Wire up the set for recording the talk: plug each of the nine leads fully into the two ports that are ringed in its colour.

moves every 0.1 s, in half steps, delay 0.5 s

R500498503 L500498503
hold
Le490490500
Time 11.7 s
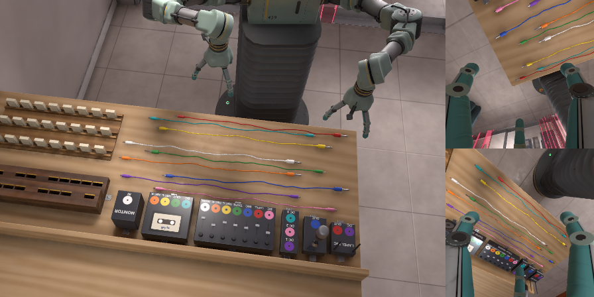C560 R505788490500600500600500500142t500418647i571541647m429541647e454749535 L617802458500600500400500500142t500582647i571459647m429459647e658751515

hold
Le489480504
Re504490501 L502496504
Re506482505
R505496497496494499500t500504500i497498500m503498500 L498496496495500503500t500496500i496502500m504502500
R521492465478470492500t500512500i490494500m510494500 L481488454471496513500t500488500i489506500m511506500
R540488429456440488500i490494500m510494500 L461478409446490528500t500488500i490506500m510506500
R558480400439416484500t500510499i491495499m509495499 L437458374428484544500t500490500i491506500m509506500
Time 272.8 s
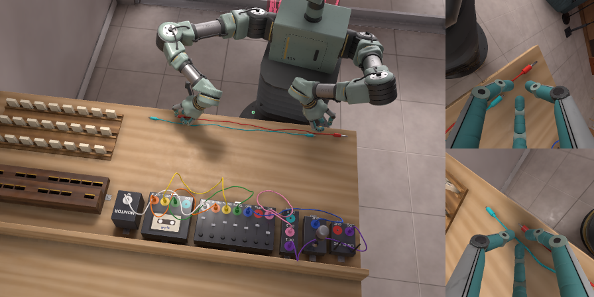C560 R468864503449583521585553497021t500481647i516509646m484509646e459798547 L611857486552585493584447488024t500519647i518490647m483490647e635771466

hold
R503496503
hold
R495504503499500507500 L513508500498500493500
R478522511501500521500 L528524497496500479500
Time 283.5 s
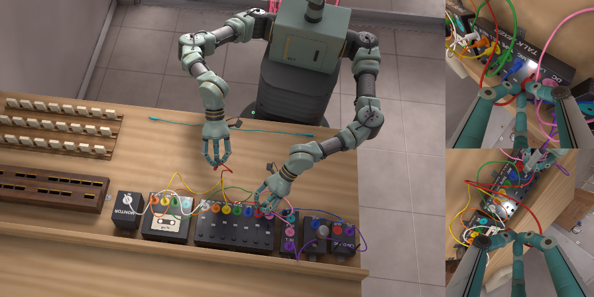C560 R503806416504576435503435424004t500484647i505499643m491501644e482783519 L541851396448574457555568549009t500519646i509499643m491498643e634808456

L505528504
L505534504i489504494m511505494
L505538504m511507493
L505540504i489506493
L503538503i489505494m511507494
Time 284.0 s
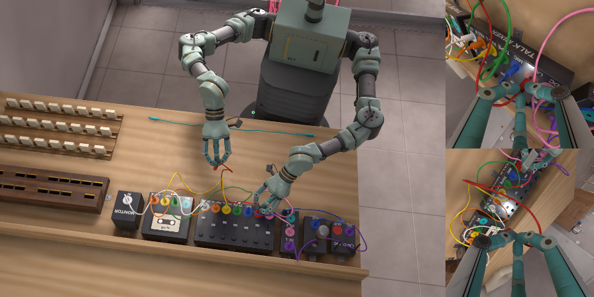C560 R503806416504576435503435424004t500484647i505499643m491501644e482783519 L541854396447573456554568549009t500518646i509497644m491496644e634808456

hold
hold
R509498502 L502506504i508496503m492497503
R517502501 L502492501i509496503m490496503
R530504501 L503482505i510496504m489497504
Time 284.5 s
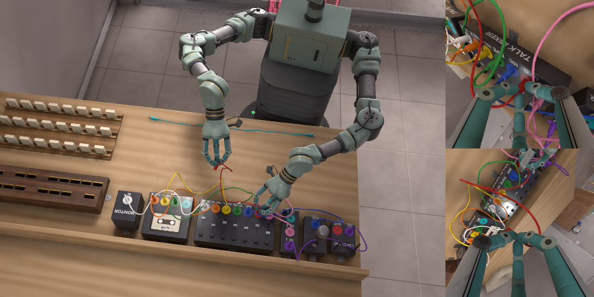C560 R503806416504576435503435424004t500484647i505499643m491501644e482783519 L542857396447573456554569549011t500519646i509495644m491494644e635811456

R537504502 L508470509i508497503m491498503
R545502505 L522450520i501500500m499500500
R551502508 L538440533501502498500i498501499m502501499
R555504506 L565438550503508490500m503501499
R559508504 L589452567508514478500
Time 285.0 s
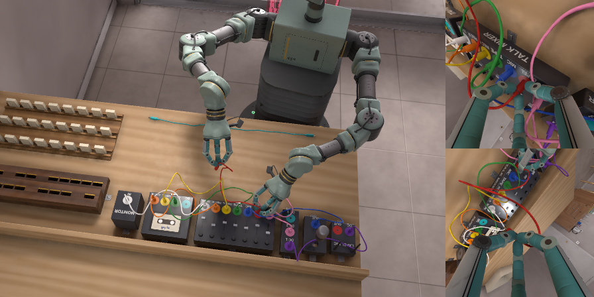C560 R504806416504576435503435424004t500484647i505499643m491501644e482783519 L542858396448573457554568549020t500518646i515491646m485491646e635811456

R562508504 L615472583512520463500
R567508503 L629492595514526454500m501500500e581442511
R569508504 L639504602516528449500i499500500
R569508504 L642510605517530447500
R567510506 L643512603518530445500
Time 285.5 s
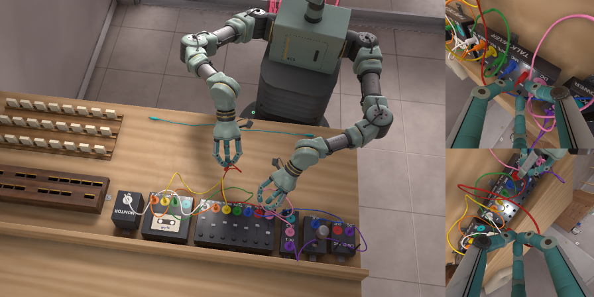C560 R513808416504576435503435424004t500484647i505499643m491501644e484783517 L548849401449575458557566549023t500519647i517490647m483491647e641805456

R567510506 L643512603518532445500
R566510505 L642512605518532445500
R567510503 L642512605518530445500
R566508505 L640514606518530445500
R566508505 L640514603517530444500
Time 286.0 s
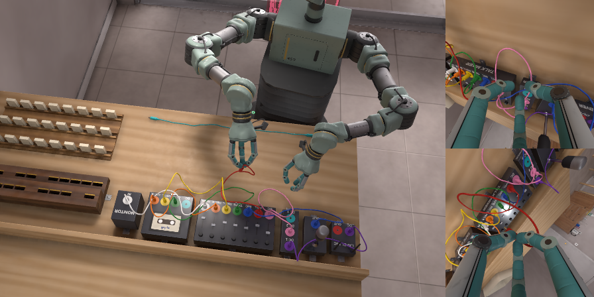C560 R526810416504576435503435424004t500484647i505499643m491501644e488781514 L574848419468590472581542542022t500519647i516490647m484491647e658794458

R560508505 L640514603517530444500
R555508506e532494482 L640514603517530444500
R547506505e530492486 L639514605518530445500
R543504504 L639514605518530445500
R539504503 L634514601517528447500
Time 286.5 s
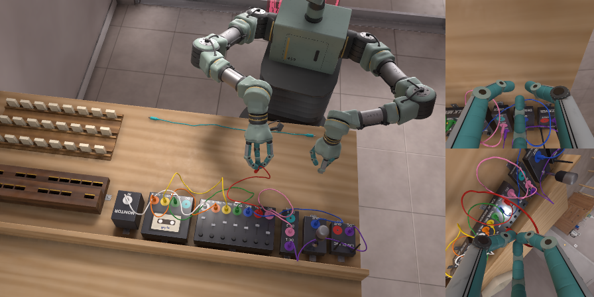C560 R539812416504576435503435424004t500484647i505499643m491501644e494780510 L602851438498599485596506526022t500519647i516490647m484491647e671785462

R536504503 L624512595516526451500
R527504504 L603510579513522459500
R523502503 L579506561511518468500
L550504540
L525500523504506488500
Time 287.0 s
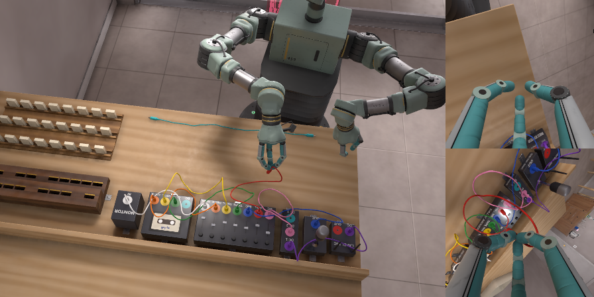C560 R549814416504576435503435424004t500484647i505499643m491501644e499778507 L631855458531595492595469505022t500519647i516490647m484491647e679779468

hold
hold
L499498502
hold
hold
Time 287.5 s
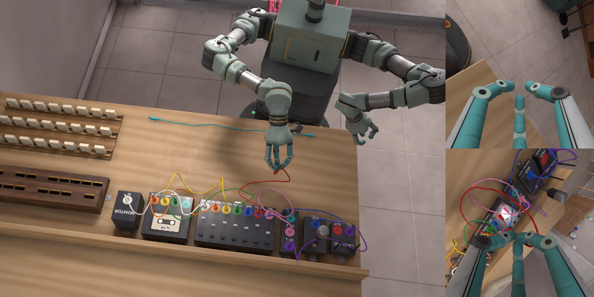C560 R554815416504576435503435424004t500484647i505499643m491501644e503777506 L649856471551586493585449490022t500519647i516490647m484491647e682775471

hold
R496496505 L496498502
hold
L496498502
hold
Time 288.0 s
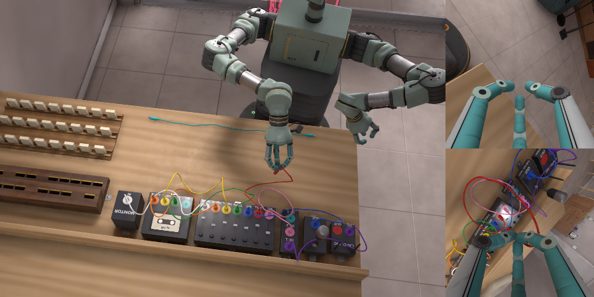C560 R554815416504576435503435424004t500484647i505499643m491501644e503777506 L650856471552585494584447489022t500519647i516490647m484491647e681775471

hold
hold
B500505504
B499517513
B498532525
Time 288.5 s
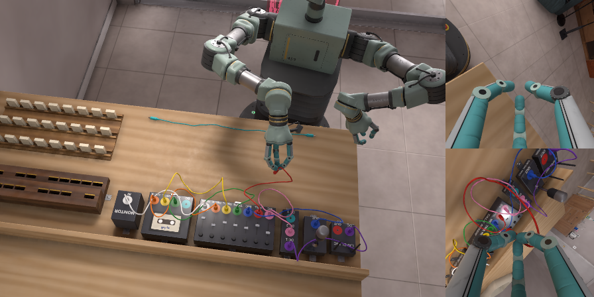C560 R554815417504576435503435424004t500484647i505499643m491501644e503777506 L649857471552585494584447489022t500519647i516490647m484491647e681775470

B497546535
B496554541
B496556542
B496549537
B497537528
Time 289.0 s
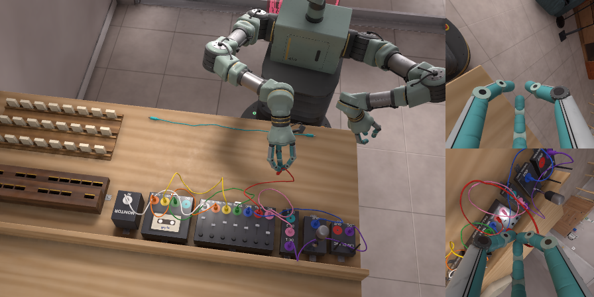C560 R559815415506576435504435424004t500484647i505499643m491501644e506777504 L653856471553584494584446491022t500519647i516490647m484491647e684775471

B498520516
hold
R487498503500500497500
hold
hold
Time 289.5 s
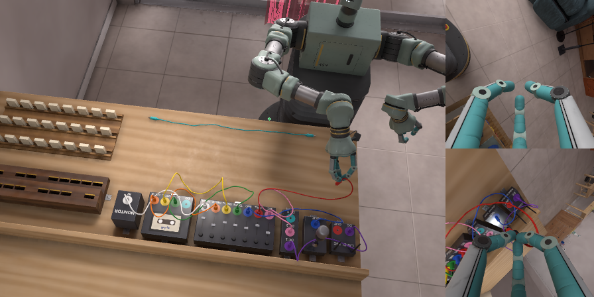C560 R609815406514576437515435425004t500484647i505499643m491501644e540777487 L694857474552585502585448502022t500519647i516490647m484491647e721775478

hold
hold
hold
hold
hold
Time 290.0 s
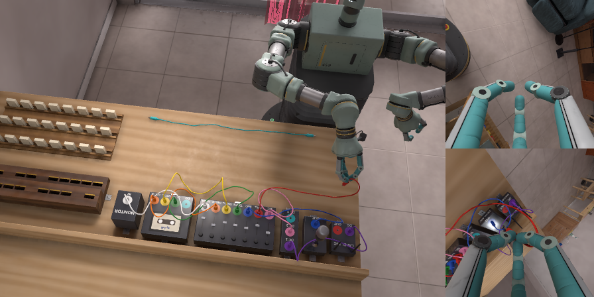C560 R611815405516576437515435426004t500484647i505499643m491501644e546778485 L696856475553585502585447503022t500519647i516490647m484491647e728775480

hold
L500498503
hold
R501504498
R501528483
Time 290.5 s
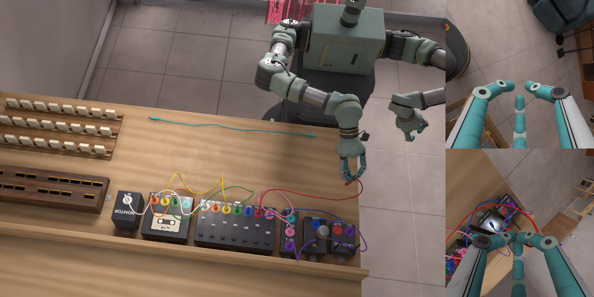C560 R613815405516576437516435426004t500484647i505499643m491501644e547777485 L698857475553585503585447503022t500519647i516490647m484491647e729775480

R499556460
R495578429
R493588404
R490588394
R488586400
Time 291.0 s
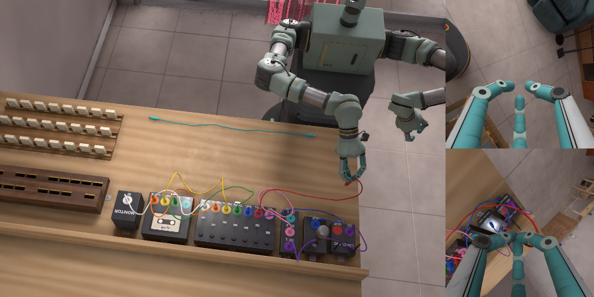C560 R613815405516576437516435426004t500484647i505499643m491501644e547777485 L698857475553585503585447503022t500519647i516490647m484491647e729775480

R489590424
R491592451
R493588474
R494576488
R498550496
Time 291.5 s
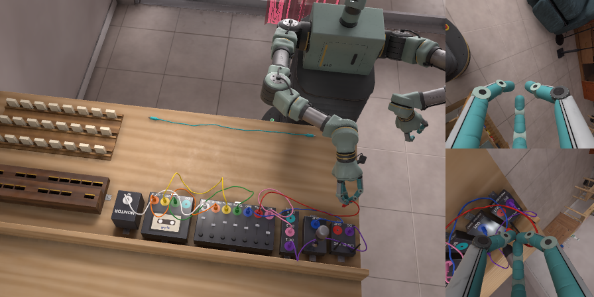C560 R612830390516576437515435425004t500484647i505499643m491501644e553789479 L698857475553585503585447503022t500519647i516490647m484491647e729775480

hold
hold
hold
hold
R493504502488484483500
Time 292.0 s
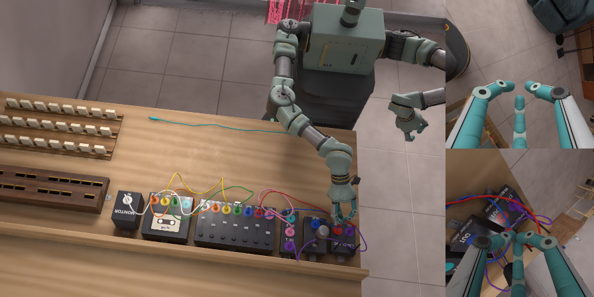C560 R610847381516576437516435425004t500484647i505499643m491501644e559803475 L698857475553585503585447503022t500519647i516490647m484491647e729775480

R489510501478470467500e419554514
R486510501477470465500
R487506503
R498504506
R502508507
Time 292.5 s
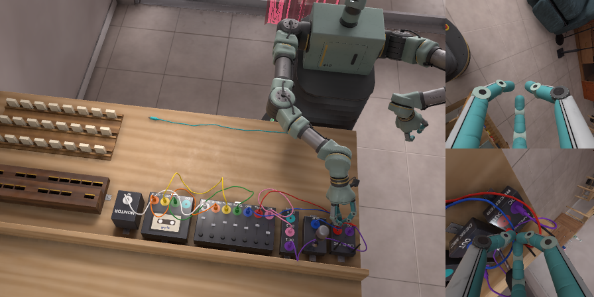C560 R611850380516576437516435426004t500484647i505499643m491501644e559805475 L698857475553585503585447503022t500519647i516490647m484491647e729775480

R503512505
R499514504
R496510499
R494506498
R496508499
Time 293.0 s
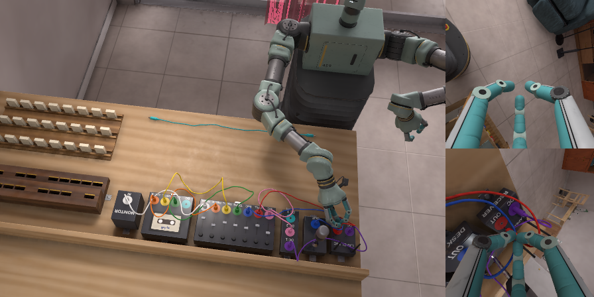C560 R610851380536565433514425436004t500484647i505499643m491501644e547812477 L697857475553585503585447503022t500519647i516490647m484491647e729775480

R499510504500500500500
R499512507
hold
Ri488496493m510497495
R497508503m509496495
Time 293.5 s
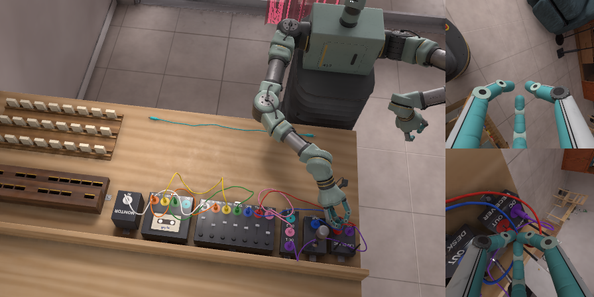C560 R610853380536564432514424436004t500484647i505499643m491502644e547814477 L698857476553585503585447504022t500519647i516490647m484491647e729775480

Rm509495495
hold
R499504502
R499496502
R499490502
R499484502
